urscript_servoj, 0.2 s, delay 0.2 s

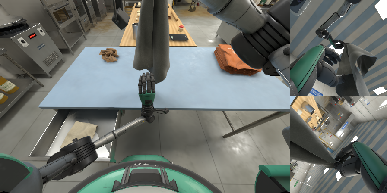R joints 101 11 -68 104 5 -106 -23, 526 -18 1364, 67 -74 3, 74 67 0, 0, tips 16 44 122, 21 58 125, 4 55 124, -13 53 122, -28 55 109. L joints 27 7 -62 69 -137 -92 125, 468 -22 1023, 86 6 51, 51 2 -86, 40, tips 15 -19 124, 21 -74 125, 4 -75 125, -13 -75 122, -27 -77 109. Torso joints 286. Base. Head 0 48. Camera 113 0 1333, 61 0 -80, 0 -100 0
servoj([1.7706, 0.1891, -1.1884, 1.8076, 0.0908, -1.8443, -0.4026]) # right
rq_move(255) # right
set_thumb([0.016, 0.044, 0.122]) # right
set_index([0.021, 0.058, 0.125]) # right
set_middle([0.004, 0.055, 0.124]) # right
set_ring([-0.013, 0.053, 0.122]) # right
set_little([-0.028, 0.055, 0.109]) # right
servoj([0.4744, 0.1151, -1.0863, 1.2106, -2.3973, -1.6028, 2.1889]) # left
rq_move(148) # left
set_thumb([0.015, -0.019, 0.124]) # left
set_index([0.021, -0.074, 0.125]) # left
set_middle([0.004, -0.075, 0.125]) # left
set_ring([-0.013, -0.075, 0.122]) # left
set_little([-0.027, -0.077, 0.109]) # left
set_torso([0.286])
set_base([0.000, 0.000, 0.0000])
set_head([-0.0004, 0.8378])

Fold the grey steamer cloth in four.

set_thumb([0.017, 0.053, 0.119]) # right
set_index([0.020, 0.050, 0.122]) # right
set_middle([0.005, 0.053, 0.123]) # right
set_little([-0.027, 0.055, 0.109]) # right
servoj([0.5395, 0.0908, -1.0656, 1.1426, -2.3714, -1.5904, 2.2309]) # left
rq_move(138) # left
set_thumb([0.015, -0.018, 0.124]) # left
set_index([0.021, -0.077, 0.125]) # left
set_ring([-0.013, -0.077, 0.122]) # left
set_little([-0.027, -0.079, 0.109]) # left
set_base([0.000, 0.000, -0.0001])
